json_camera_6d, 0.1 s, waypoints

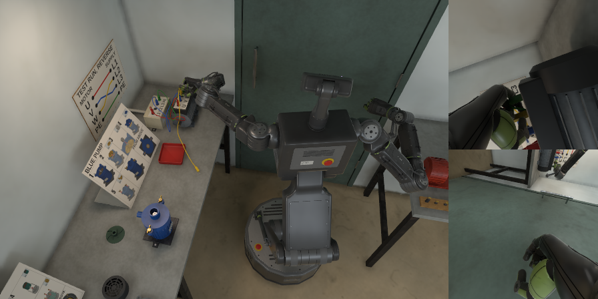R 770 -226 1721, 28 -38 88, -95 -22 21, 8, tips 17 31 106, 18 64 108, 7 43 74, -10 41 66, -22 39 59. L -238 -295 1810, -73 68 -7, 65 65 -39, 1, tips 15 -37 106, 18 -59 109, 7 -46 64, -11 -43 56, -22 -42 51. Base. Camera 2220, -3 -61 -80
{"right": {"position": [0.770, -0.226, 1.721], "rotation": [-0.113, 0.897, 0.428, -0.953, -0.219, 0.207], "gripper": 0.008, "thumb": [0.017, 0.031, 0.106], "index": [0.018, 0.064, 0.108], "middle": [0.007, 0.043, 0.074], "ring": [-0.010, 0.041, 0.066], "little": [-0.022, 0.039, 0.059]}, "left": {"position": [-0.238, -0.295, 1.810], "rotation": [0.221, 0.331, 0.917, 0.649, 0.652, -0.392], "gripper": 0.001, "thumb": [0.015, -0.037, 0.106], "index": [0.018, -0.059, 0.109], "middle": [0.007, -0.046, 0.064], "ring": [-0.011, -0.043, 0.056], "little": [-0.022, -0.042, 0.051]}, "base": [0.000, 0.000, 0.000]}

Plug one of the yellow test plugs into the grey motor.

{"right": {"position": [0.771, -0.226, 1.721], "rotation": [-0.114, 0.894, 0.433, -0.951, -0.224, 0.213], "gripper": 0.007, "thumb": [0.016, 0.031, 0.106], "index": [0.017, 0.063, 0.108], "middle": [0.007, 0.043, 0.073], "ring": [-0.010, 0.041, 0.064], "little": [-0.021, 0.039, 0.060]}, "left": {"position": [-0.236, -0.291, 1.812], "rotation": [0.219, 0.362, 0.906, 0.641, 0.646, -0.413], "gripper": 0.003, "thumb": [0.018, -0.033, 0.106], "index": [0.018, -0.061, 0.107], "middle": [0.006, -0.044, 0.072], "ring": [-0.009, -0.040, 0.064], "little": [-0.021, -0.040, 0.057]}, "base": [0.000, 0.001, 0.000]}
